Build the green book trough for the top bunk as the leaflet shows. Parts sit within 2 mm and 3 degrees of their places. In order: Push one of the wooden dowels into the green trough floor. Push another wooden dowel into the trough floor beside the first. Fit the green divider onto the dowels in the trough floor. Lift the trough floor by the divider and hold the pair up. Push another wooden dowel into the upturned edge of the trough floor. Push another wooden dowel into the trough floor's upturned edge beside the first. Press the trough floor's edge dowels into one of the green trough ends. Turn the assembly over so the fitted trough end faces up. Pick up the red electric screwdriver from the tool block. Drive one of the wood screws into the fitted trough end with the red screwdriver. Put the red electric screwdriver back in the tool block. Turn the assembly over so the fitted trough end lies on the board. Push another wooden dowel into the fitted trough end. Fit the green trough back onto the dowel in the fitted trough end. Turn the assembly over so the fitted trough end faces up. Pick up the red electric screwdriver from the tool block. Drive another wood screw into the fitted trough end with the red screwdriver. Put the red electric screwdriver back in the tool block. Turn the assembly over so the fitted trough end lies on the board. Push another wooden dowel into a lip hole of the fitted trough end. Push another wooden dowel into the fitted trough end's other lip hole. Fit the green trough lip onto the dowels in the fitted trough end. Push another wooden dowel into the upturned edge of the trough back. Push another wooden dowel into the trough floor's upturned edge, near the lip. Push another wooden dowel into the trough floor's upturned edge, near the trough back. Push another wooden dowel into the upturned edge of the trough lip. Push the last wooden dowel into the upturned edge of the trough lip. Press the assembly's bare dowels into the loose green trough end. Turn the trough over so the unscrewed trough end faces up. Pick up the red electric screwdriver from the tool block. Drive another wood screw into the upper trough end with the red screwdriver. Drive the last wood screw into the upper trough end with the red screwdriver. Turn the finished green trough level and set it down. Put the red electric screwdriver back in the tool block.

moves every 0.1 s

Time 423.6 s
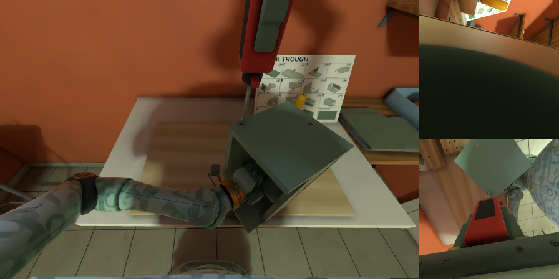C550 R514518307501600501500501400042e578488288 L543593305587500549500400499015e424590287 E500550

hold
R500511501
R500511501
hold
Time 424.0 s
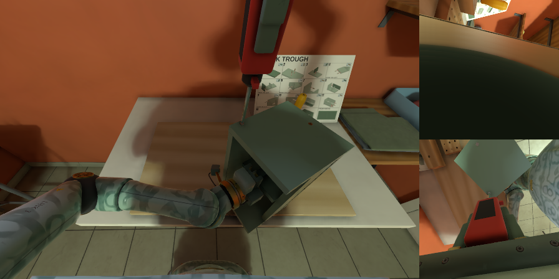C550 R514518306501600501500501400042e578488289 L543593305587500549500400499015e424590287 E500550

R500511502
hold
hold
hold
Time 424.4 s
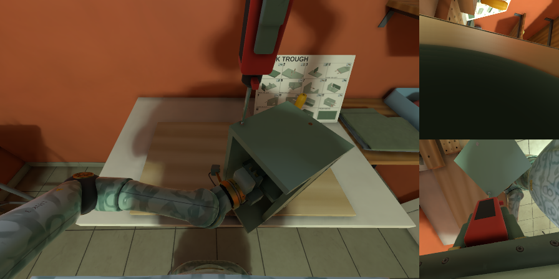C550 R514518307501600501500501400042e578488289 L543593305587500549500400499015e424590287 E500550

R500511501
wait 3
R500511502
hold
hold
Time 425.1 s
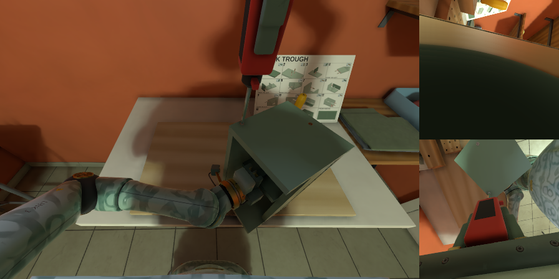C550 R514518307501600501501501400042e578488289 L543593305587500549500400499015e424590287 E500550

hold
R500497500499501500500
R498487501500500500500
R484488507
R470502512
